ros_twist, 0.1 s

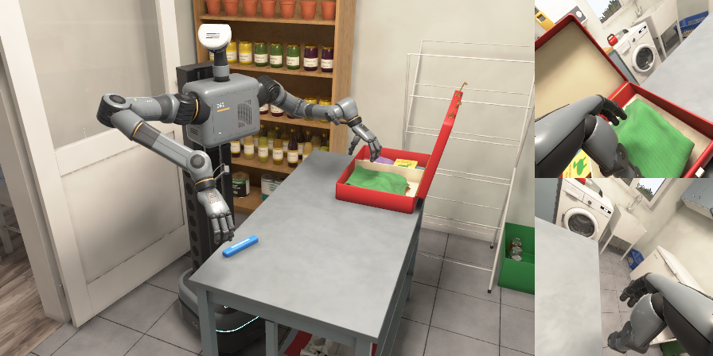R 563 -384 986, 0 0 -100, 98 -19 0, 57, tips 17 10 124, 27 83 125, 6 83 125, -16 83 121. L 450 435 965, 1 -1 -100, -98 -21 -1, 91, tips 17 15 121, 28 -92 125, 6 -92 124, -17 -92 121. Base. Camera 1565 -1035 1748, -69 58 -44, 65 76 -2

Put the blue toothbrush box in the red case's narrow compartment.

right_twist: {linear: {x: 0.000, y: 0.000, z: 0.000}, angular: {x: 0.00, y: 0.00, z: 0.00}}
right_gripper: {position: 0.057}
right_thumb: {thumb_x: 0.000, thumb_y: 0.000, thumb_z: 0.000}
right_index: {index_x: 0.000, index_y: 0.000, index_z: 0.000}
right_middle: {middle_x: 0.000, middle_y: 0.000, middle_z: 0.000}
right_ring: {ring_x: 0.000, ring_y: 0.000, ring_z: 0.000}
left_twist: {linear: {x: 0.017, y: -0.186, z: -0.002}, angular: {x: -0.01, y: -0.01, z: -0.11}}
left_gripper: {position: 0.079}
left_thumb: {thumb_x: 0.000, thumb_y: -0.034, thumb_z: 0.004}
left_index: {index_x: 0.000, index_y: 0.000, index_z: 0.000}
left_middle: {middle_x: 0.000, middle_y: 0.000, middle_z: 0.000}
left_ring: {ring_x: 0.003, ring_y: 0.014, ring_z: 0.000}
cmd_vel: {linear: {x: 0.000, y: 0.000}, angular: {z: 0.00}}
